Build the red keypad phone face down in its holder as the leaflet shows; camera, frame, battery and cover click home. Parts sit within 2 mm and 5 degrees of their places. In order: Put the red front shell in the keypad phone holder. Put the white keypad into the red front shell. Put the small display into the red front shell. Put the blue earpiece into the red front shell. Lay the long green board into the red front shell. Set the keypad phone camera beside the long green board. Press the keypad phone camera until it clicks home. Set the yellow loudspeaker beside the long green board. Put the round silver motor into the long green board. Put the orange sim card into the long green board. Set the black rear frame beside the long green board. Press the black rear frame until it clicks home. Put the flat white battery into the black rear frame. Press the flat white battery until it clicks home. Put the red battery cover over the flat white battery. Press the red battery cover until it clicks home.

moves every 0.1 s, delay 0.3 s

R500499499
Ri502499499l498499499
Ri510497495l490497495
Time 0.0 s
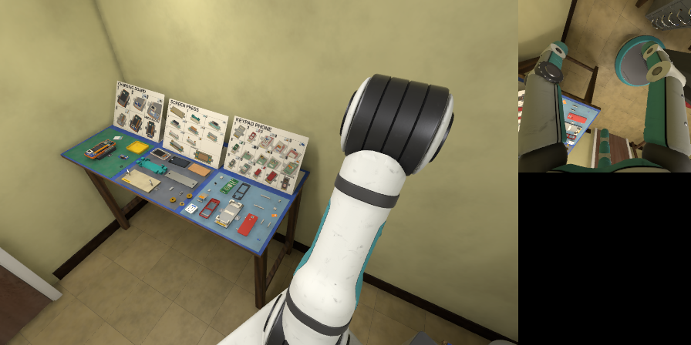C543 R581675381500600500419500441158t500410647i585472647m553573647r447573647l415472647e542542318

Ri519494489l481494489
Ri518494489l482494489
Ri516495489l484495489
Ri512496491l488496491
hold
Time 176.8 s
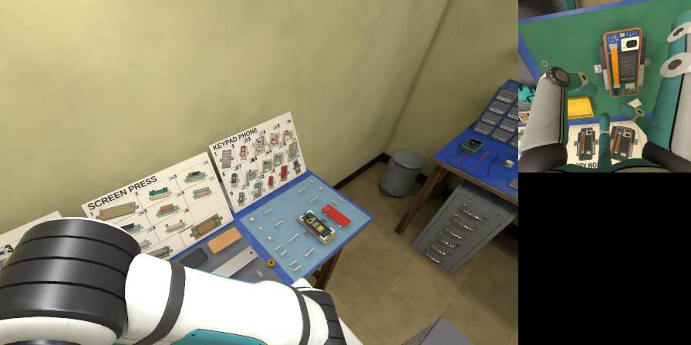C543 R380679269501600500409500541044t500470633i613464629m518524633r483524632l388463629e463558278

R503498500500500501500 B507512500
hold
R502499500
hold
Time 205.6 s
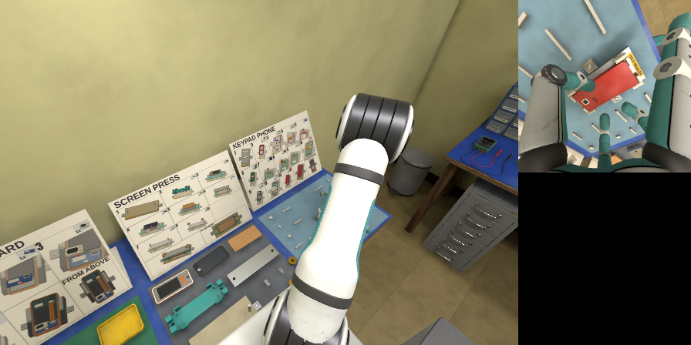C543 R578699400500600500420500439056t500465637i611464631m521530638r479530638l387464629e549559341

R499493494t500498502m501501502r499501502
R499485487t500495506m503504506r497504506
R499474478t500492508m505507508r495507508
R498466471t500490506m506508506r494508506
R498462468t500491503m505507503r495507503
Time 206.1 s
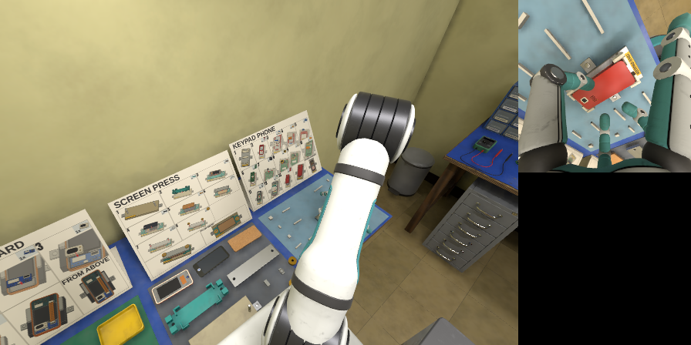C543 R578697399500600500420500439059t500463639i611464631m522530639r478530639l387464629e549558340

R498462467
R499466471
R499472476r499501500
R499481484
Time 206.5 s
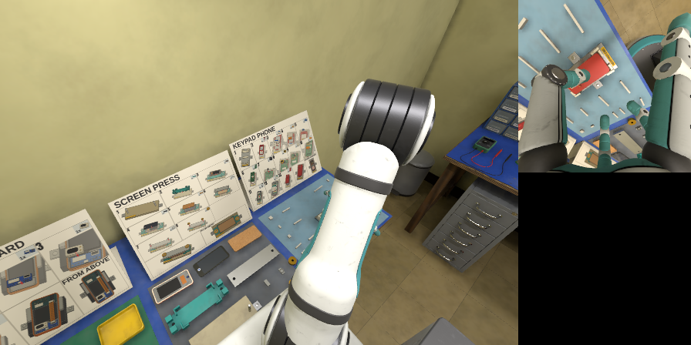C543 R578683387500600501420501439081t500451647i611464631m528539646r472539646l387464629e545547327

R499488490
hold
R500498498
hold
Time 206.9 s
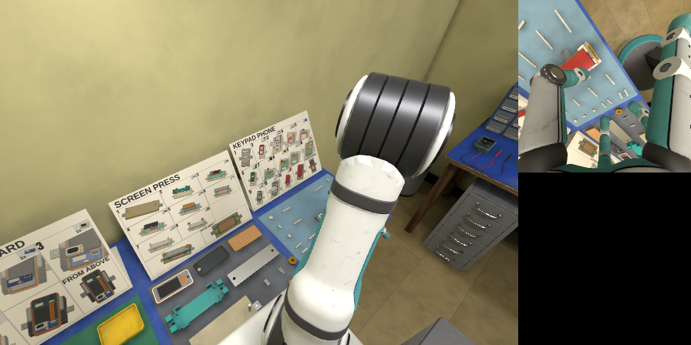C543 R577672378500600501420501440084t500450647i611464631m529540646r471541646l387464629e540540315

hold
hold
hold
hold
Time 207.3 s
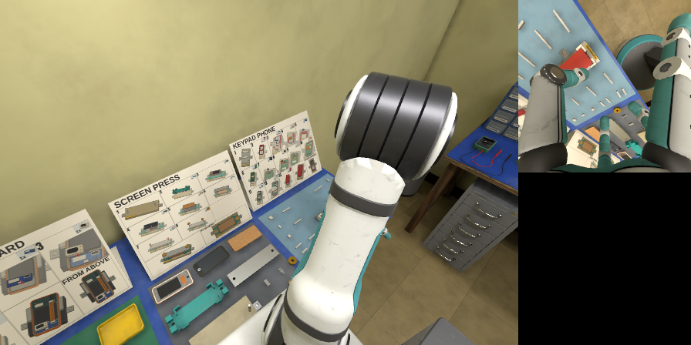C543 R577671377500600500420500439084t500450647i611464631m529540646r471541646l387464629e539539313

hold
hold
hold
hold
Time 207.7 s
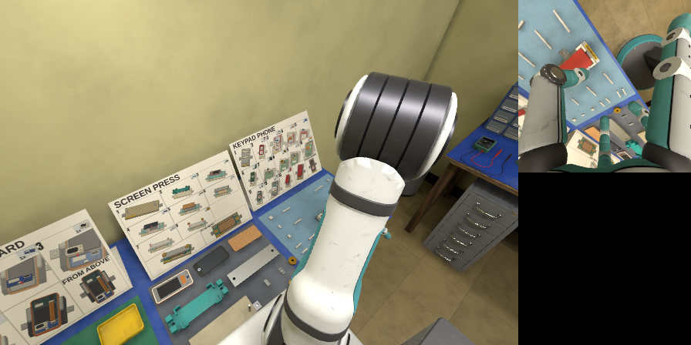C543 R577671377500600500420500439084t500450647i611464631m529540646r471541646l387464629e539539313

done
